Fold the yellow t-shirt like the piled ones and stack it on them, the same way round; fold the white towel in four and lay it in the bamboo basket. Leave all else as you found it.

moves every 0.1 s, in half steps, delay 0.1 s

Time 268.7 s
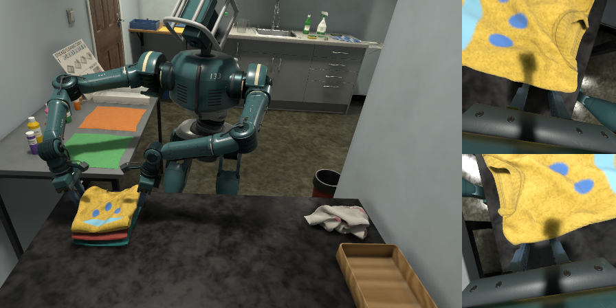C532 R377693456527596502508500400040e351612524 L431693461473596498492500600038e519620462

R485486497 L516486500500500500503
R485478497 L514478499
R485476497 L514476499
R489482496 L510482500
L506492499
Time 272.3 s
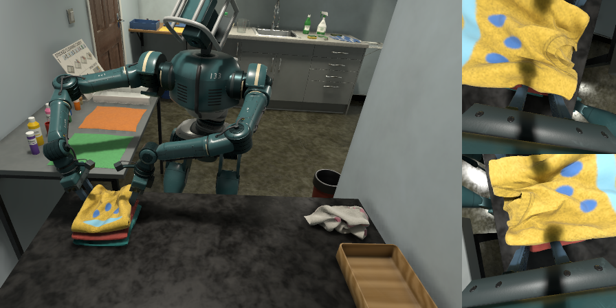C532 R386692458535594503508500400040e351612524 L423692461465594497492500600040e515621464

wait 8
R496500499 L506500501
R489500498 L510500500
R487500499500500502500 L513500501500500498500
R487500499 L513500501
R487500499498500502500 L515498501502500498500
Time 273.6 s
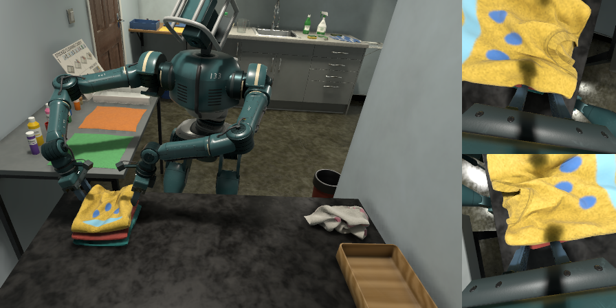C532 R384692458534594503508500400040e351612524 L425692461466594497492500600040e516621463

R485500499 L515498501
R485500499 L513498501
R485498499500500502500 L513500501500500498500
R483498498 L518500500
R479496497501500504500 L523498501499500496500
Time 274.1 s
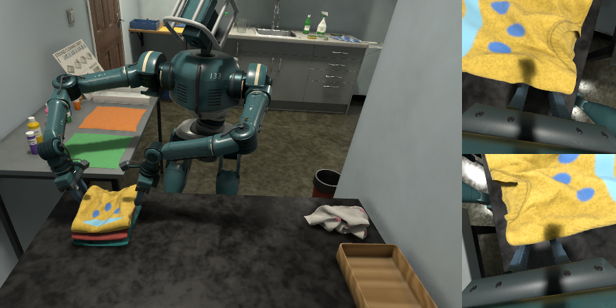C532 R380692457533595503508500400040e351612525 L428692461467594497492500600040e519620462

R477496497 L523496501
R479494497498500502500 L521494503502500498500
R485484497 L516484500
R493472495 L508472498
R497466497 L505466497e503472493
